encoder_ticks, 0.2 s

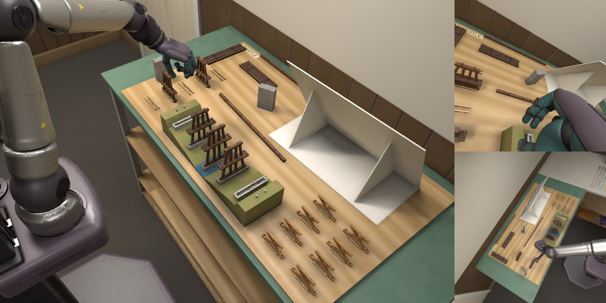R joints -45 20 -14 96 -34 47 76, 530 211 184, -1 2 -100, 92 -40 -1, 23, tips 15 28 124, 24 65 126, 6 66 125, -10 40 66, -21 39 60. Torso joints 600. Base. Camera 115 -631 861, 38 55 -74, 82 -58 0
1541,2274,1889,3146,1663,2582,2912,23,15,28,124,24,65,126,6,66,125,-10,40,66,-21,39,60,600,0,0,2048

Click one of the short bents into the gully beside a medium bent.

1524,2331,1931,3106,1653,2517,2852,23,15,27,124,24,65,126,6,65,124,-10,40,66,-21,39,60,600,0,0,2048
